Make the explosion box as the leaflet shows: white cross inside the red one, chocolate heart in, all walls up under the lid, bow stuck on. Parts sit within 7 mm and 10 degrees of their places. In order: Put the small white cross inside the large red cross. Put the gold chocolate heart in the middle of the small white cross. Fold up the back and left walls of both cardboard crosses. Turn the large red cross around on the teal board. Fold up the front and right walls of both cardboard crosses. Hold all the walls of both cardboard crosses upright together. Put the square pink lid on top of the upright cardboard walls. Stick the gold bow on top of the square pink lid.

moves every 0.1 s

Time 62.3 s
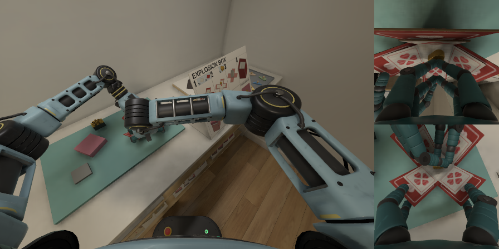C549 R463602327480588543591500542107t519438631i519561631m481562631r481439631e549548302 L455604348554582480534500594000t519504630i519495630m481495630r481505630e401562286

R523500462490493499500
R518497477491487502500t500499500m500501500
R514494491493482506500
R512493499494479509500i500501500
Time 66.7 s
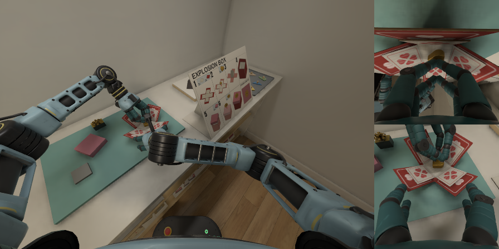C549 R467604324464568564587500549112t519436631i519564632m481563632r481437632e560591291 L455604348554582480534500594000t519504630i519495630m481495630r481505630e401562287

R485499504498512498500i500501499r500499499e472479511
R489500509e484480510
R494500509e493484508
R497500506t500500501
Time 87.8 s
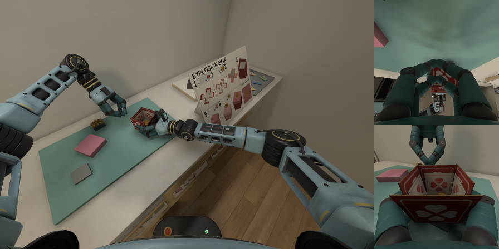C549 R454608346407517534534500594072t519457631i519545632m481546632r481458631e572580296 L427597349544588484534500594000t519506630i519494630m481494630r481506630e395557281

L457496446508500523500t500515501i500484501m500484501r500515501
Rr500523498 L458498444508500524500t500512501i500486501m500487501r500513501
L459499443508500524500t500508500i500490500m500491500r500509500
L459500444508500524500t500509500i500491500m500492500r500509500
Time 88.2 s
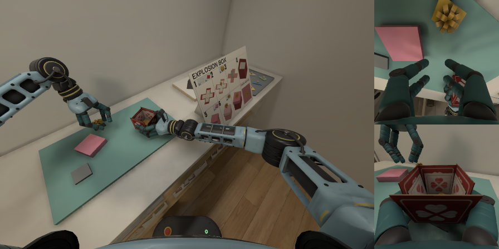C549 R454608346407517534534500594072t519457631i519545632m481546632r481458631e572579296 L413596333521598494533499594032t519524631i519476631m481477631r481523631e382554263

L465506452506500521500t500511500i500489500m500488500r500512500
L473514462504500516500t500520500i500479500m500479500r500521500
L483516475502500510500t500529500i500470500m500470500r500530500
Lt500524500i500471499m500471499r500529499
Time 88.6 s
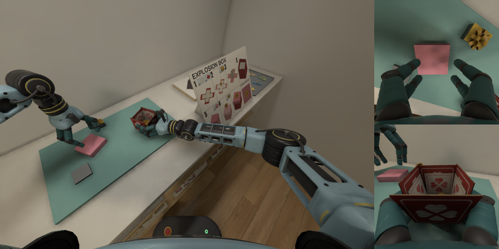C549 R454608347408517534534500594072t519458631i519545632m481546632r481458632e572579296 L402599321502600500533499594072t519545632i519457632m481457632r481543632e377552248

Lt500518499i500480499m500480499r500520499
hold
hold
hold
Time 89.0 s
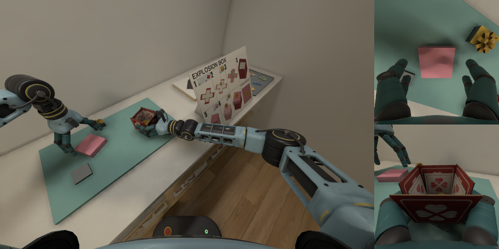C549 R454608347408517534534500594072t519458631i519545632m481546632r481458632e572579296 L401601319500600500533500594110t519563631i519437631m481438631r481562631e377552247

L501514499t500498500i500502500m500502500r500498500
L501528498500499500500t500497501i500503501m500504501r500496501
L500533498t500493502i500510503m500510503r500490503
L500528498t500496500i500504500m500504500r500496500
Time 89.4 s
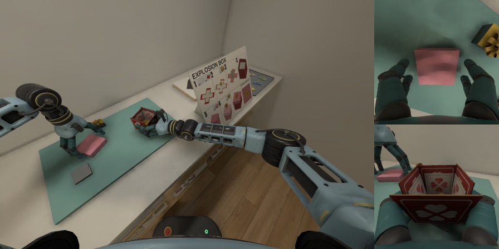C549 R454608347408517534534500594072t519458631i519545632m481546632r481458632e572579296 L401608319500600500533500595100t519558632i519442633m481443633r481557633e377553246

L500517498t500497500i500505501m500505501r500495501
Lt500500499i500499498m500499498r500501498
Lt500498500i500503500m500503500r500497500
L501500499t500492501i500511501m500511501r500489501
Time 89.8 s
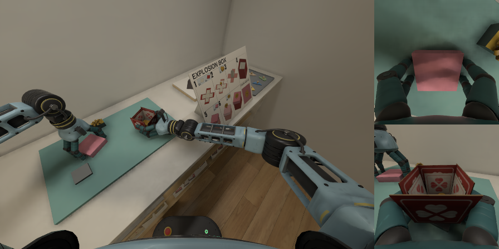C549 R454608347408517534534500594072t519457631i519545632m481546632r481458632e572579296 L401612319500600500532500595095t519556632i519445632m481445632r481555632e377553246

Lt500498500i500502500m500502500r500498500
Lt500495501i500507501m500507501r500493501
Lt500494499i500504498m500504498r500496498
Lt500491499i500507499m500507499r500493499
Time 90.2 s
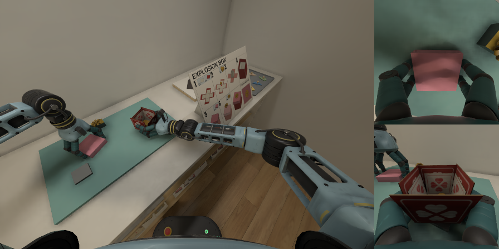C549 R454608347408517534534500594072t519458631i519545632m481546632r481458632e572579296 L401612319500600500532500595081t519549632i519452632m481452632r481549632e377553246

Lt500492499i500502499m500494499r500505499
Lt500501500i500502500m500503500r500498500
Lt500497501i500511501m500513501r500490501
Lt500492501i500520500m500521500r500481500
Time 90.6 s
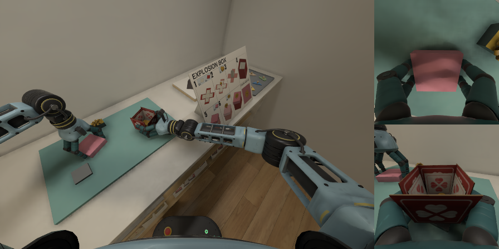C549 R454608347408517534534500594072t519458631i519545632m481546632r481458632e572579296 L401612319500600500532500595080t519549632i519452632m481452632r481548632e377553246

Lt500489500m500517500
L501497499i500516500r500482500
L501494499
L501488499i500516500
L501481499
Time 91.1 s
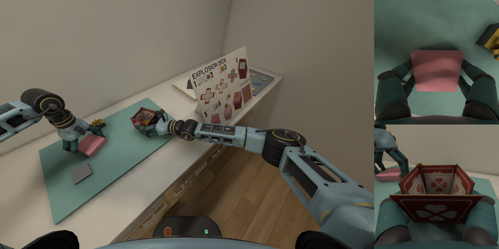C549 R454608347408517534534500594072t519457631i519545632m481546632r481458632e572579296 L401611319500600500532500595078t519548631i519453632m481453632r481548632e377553246

L501475499
L501471499
L501474499
L501482499
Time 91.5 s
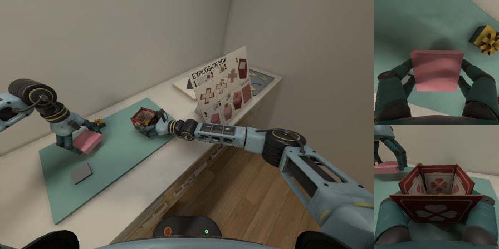C549 R454608347408517534534500594072t519458631i519545632m481546632r481458632e572579296 L401603319500600500532500595078t519548631i519453632m481453632r481548632e377552246

hold
hold
hold
hold
L520489508501501502500
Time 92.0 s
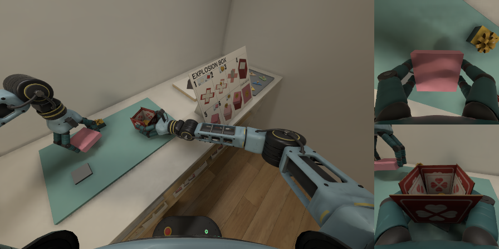C549 R454608347408517534534500594072t519458631i519545632m481546632r481458632e572579296 L401600319500600500532500595078t519548631i519453632m481453632r481548632e377552246

L539479517502502504500e508500535
L555470525502503506500e515498550
Re499503499 L562467527502503507500e521495557
L564469528502503506500
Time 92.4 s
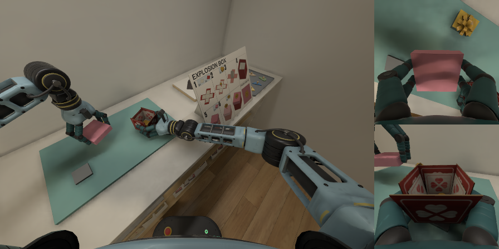C549 R454609347408517534534500594072t519458631i519545632m481546632r481458632e572579296 L415594325495600502535500594078t519548631i519453632m481453632r481548632e380552259

L566474528503503505500
Ri500485499r500522498 L567483530
L569492530
L568499529
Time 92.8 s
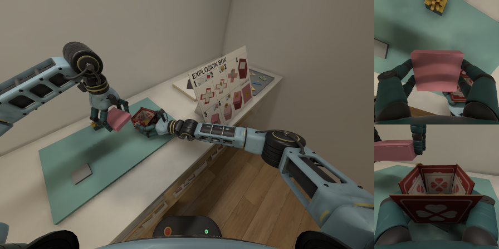C549 R454608347408518534534500594072t519458631i519545632m481546632r481458632e572580296 L435587335491599504537500593078t519548631i519453632m481453632r481548632e391550277

L565503528e546491544
L558505525e544490537
Re499499500 L549505521
L533504514
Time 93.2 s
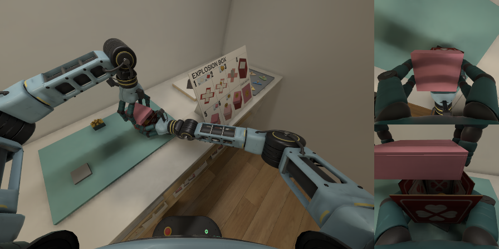C549 R454608346408517534534500594072t519458631i519545632m481546632r481458632e572580295 L453588343490599503537501593078t519548631i519453632m481453632r481548632e404548289

L518502507
hold
hold
hold
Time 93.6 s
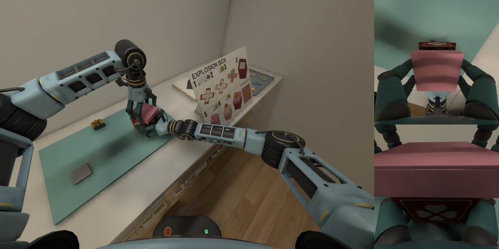C549 R454608346408517534534500594072t519458631i519545632m481546632r481458632e572581295 L458589345491599504537500593078t519548631i519453632m481453632r481548632e408547292

L501502499
L501503499
L501503499
hold
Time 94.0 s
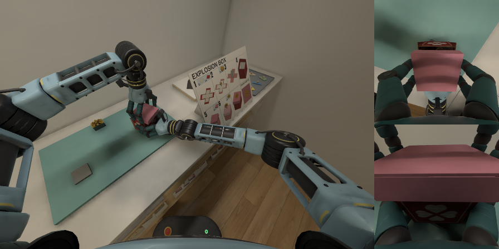C549 R454608346408517534534500594072t519458631i519545632m481546632r481458632e572581295 L458590345491599504537499593078t519548631i519453632m481453632r481548632e408548292

hold
hold
L500503499
L500507499
L497507500
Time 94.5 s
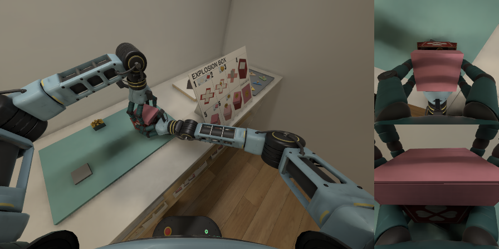C549 R454608346408517534534500594072t519458631i519545632m481546632r481458632e572581295 L458591345491599504537499593078t519548631i519453632m481453632r481548632e407548291

L495504501
L493501502
L492500503
L491499503
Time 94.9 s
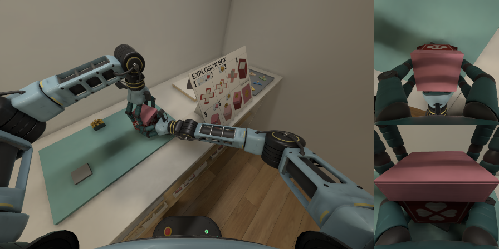C549 R454608346408517534534500594072t519458631i519545632m481546632r481458632e572581295 L455592346491599504537499593078t519548631i519453632m481453632r481548632e406549291

L491500503
L493500502499500497500
L496501501498501494500
Rr500523498 L497502500497501491500
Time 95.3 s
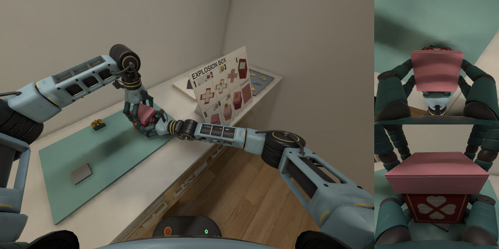C549 R454608346408517534534500594072t519458631i519545632m481546632r481458632e572581295 L453592347494600503538499593078t519548631i519453632m481453632r481548632e405549290

L498503500497500491500
L499505500498500493500
L500507499
L501506499499500498500
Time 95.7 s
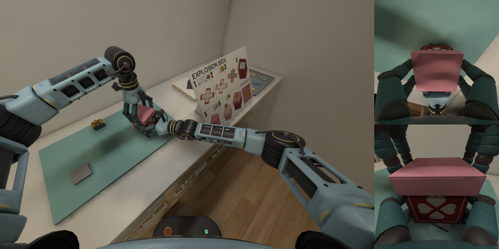C549 R454608346408518534534500594072t519458631i519545632m481546632r481458632e572581295 L453594347502600501538499593078t519548631i519453632m481453632r481548632e403551289

hold
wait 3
Rt500505500i500493500m500489500r500511499
Rt500499500i500499500m500499500r500499500
Rt500498500i500502500m500502500r500498500 Lt500489501i500517500m500514500r500483500
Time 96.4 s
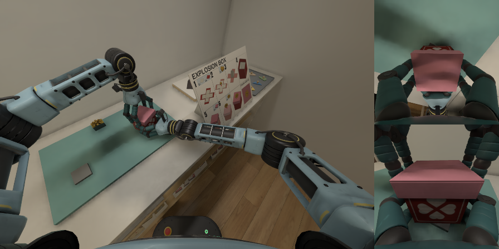C549 R454608346408517534534500594074t519456631i519546631m481547632r481456632e572581295 L453595347502600500538499593078t519548631i519453632m481453632r481548632e403551289

Rt500496500i500504500m500504500r500496500
Rt500488500i500511500m500511500r500489500
Rt500477499i500525497m500524497r500474498
Rt500478497r500472495
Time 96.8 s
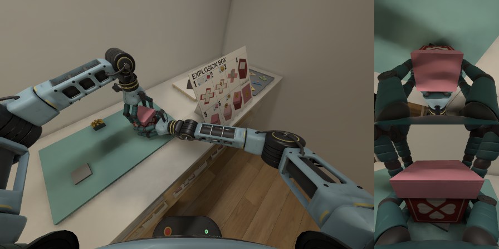C549 R454608346408518534534500594107t519439632i519562631m481562631r481440632e572581295 L453595347502600500538499593078t519548632i519453632m481453632r481548632e403551289

Rt500485497i500514497m500514497r500483496
hold
Rt500498499m500501499
hold
Rr500501501 L501500499500500501500
R507499496500501500500 L501501499
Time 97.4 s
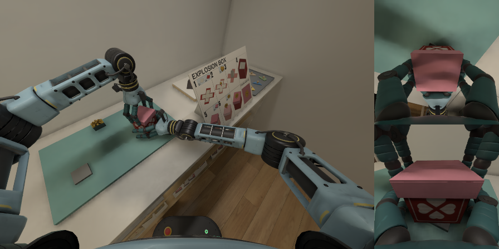C549 R454608346408517534534500594112t519430629i519571629m481570629r481429628e572581295 L453595347502600500538499593078t519548632i519453632m481453632r481548632e403551289

R518498491500503499500r500501500 L501501499500500502500
R529497486500505499500 L501502499
R537496483500506499500
R542493481500506499500 L501502499
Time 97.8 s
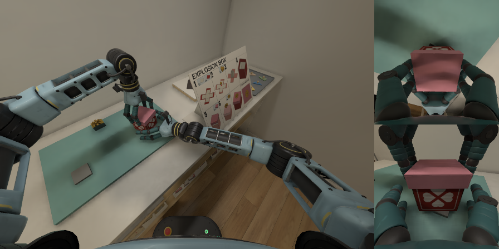C549 R461608343409519537538500592112t519430629i519571629m481570629r481430628e579589289 L453596347501600500538500593078t519548632i519453632m481453632r481548632e404551289

R546490478500505498500 L501502499
R548486475499504498500 L501502499
R549484472499504498500
R541485475499503498500
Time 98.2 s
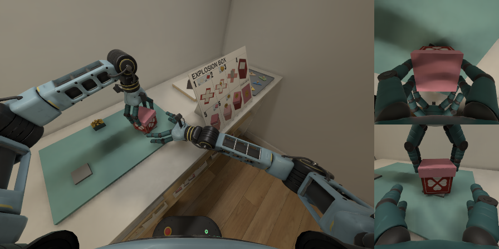C549 R475604337412521542543500590112t519430629i519571629m481570629r481430628e592595278 L453596347500600500538500593078t519548632i519453632m481453632r481548632e404552289

R527490482 L500501499
hold
hold
hold
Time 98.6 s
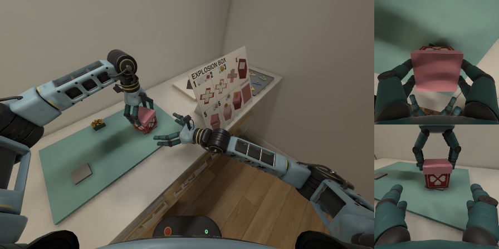C549 R482602333413523543545500590112t519430629i519571629m481570629r481430628e598595274 L453596347500600500538500593078t519548632i519453632m481453632r481548632e404552289

hold
R500499499
hold
hold
R500499500
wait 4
L500500499500499500500
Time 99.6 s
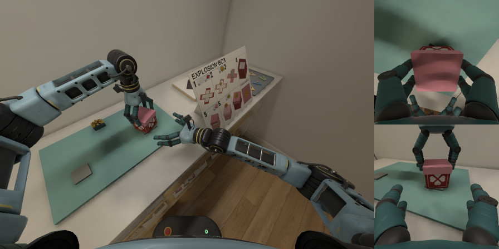C549 R482602333413522543544500590112t519430629i519571629m481570629r481430628e598594274 L453596347500600500538500593078t519548632i519453632m481453632r481548632e404552289

L500500499500493500500
L500500499500486500500
L500500499500480500500
L500500499500477500500
